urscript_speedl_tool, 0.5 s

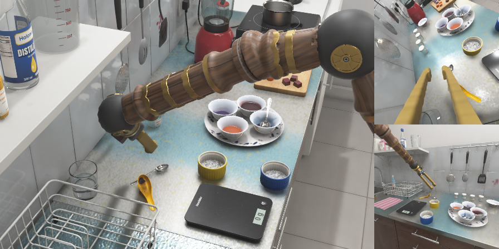R -111 953 1268, 11 73 67, 79 35 -51, 40. Camera 1951, 1 58 82, 100 -2 0

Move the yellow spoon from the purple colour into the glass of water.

speedl(in_tool([-0.028, 0.051, 0.013, -0.37, 0.03, 0.63]), a=5)
rq_move(182)
